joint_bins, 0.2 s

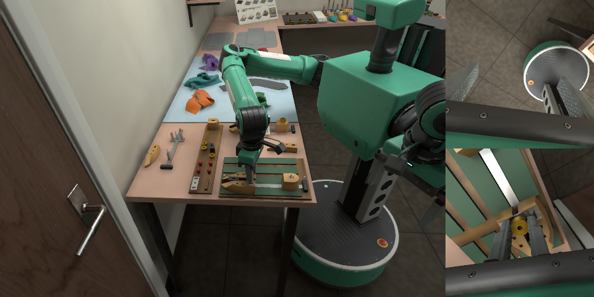R joints 107 10 -99 89 -74 85 -58, 555 55 889, 1 -1 -100, 71 71 0, 22. L joints 149 74 -114 117 120 -112 46, 398 399 1058, 0 0 -100, 0 -100 0, 110. Torso joints 455. Base. Camera 828 599 1492, -25 -74 -63, -93 37 -7

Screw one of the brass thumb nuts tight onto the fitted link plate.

134 126 120 127 135 122 217 0 128 128 128 128 128 128 128 255 128 128 128 128
